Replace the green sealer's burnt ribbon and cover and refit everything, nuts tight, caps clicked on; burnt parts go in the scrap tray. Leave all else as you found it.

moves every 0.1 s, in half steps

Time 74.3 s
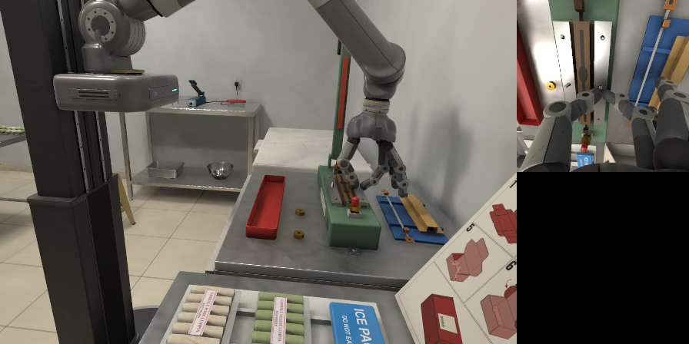C518 R568568440495600501599505488001t500485676i530597676m500510677r470596675e498434454

R500490500i500499500m500477488r500496502
R502488499t500519491i500501499m500475486
R500488500t500523489i500501499m500469482r500500501
R500488500t500526486i500499500m500464477r500501500
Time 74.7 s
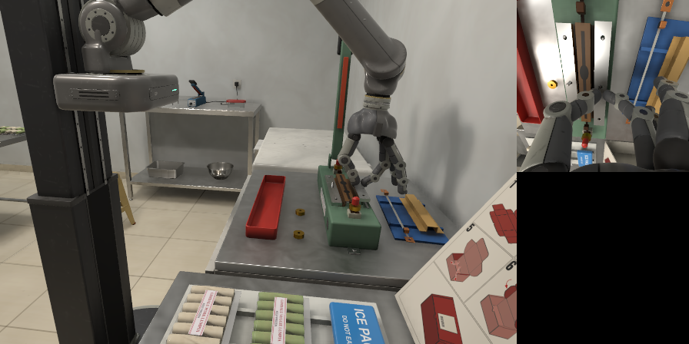C518 R568565440495600501599505488001t500485676i530595677m500510677r470593677e498433454

R500486500t500530484i500499500m500460473
R500482500t500533481m500456468r500501499
R500480500t500536478m500452463
R500476500i500501500
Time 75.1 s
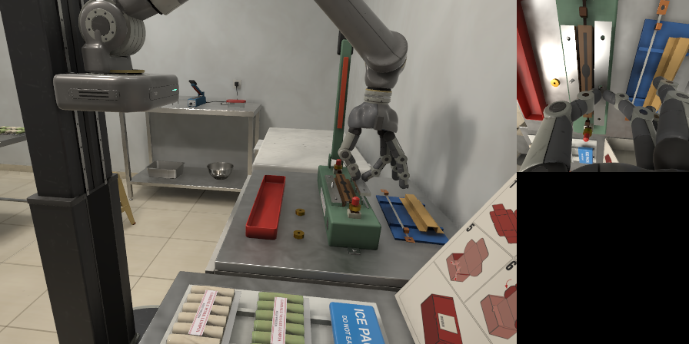C518 R568562440495600501599505488001t500485676i530594677m500510677r470594676e496431454

R500470500
R500472500
hold
R499498498
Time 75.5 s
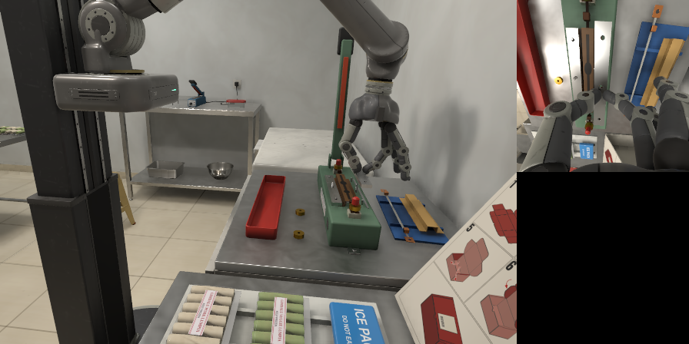C518 R568557440495600501599505488001t500485676i530595677m500510677r470594676e495428455

hold
hold
hold
R470488466500468500500
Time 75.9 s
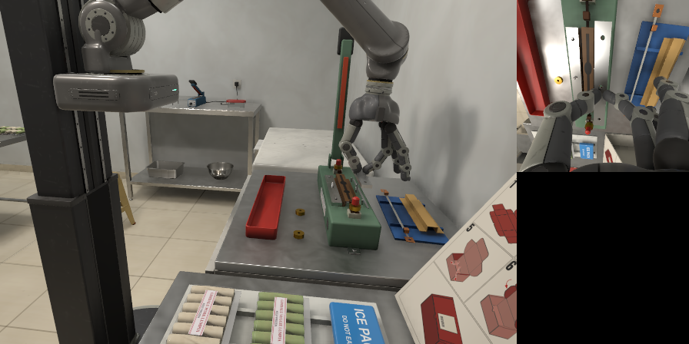C518 R567557439494600500599506491001t500485676i530595677m500510677r470594676e495428454

R442478429500436500500
R422480406502418499500
R415492400500408500500
R415500401500406500500
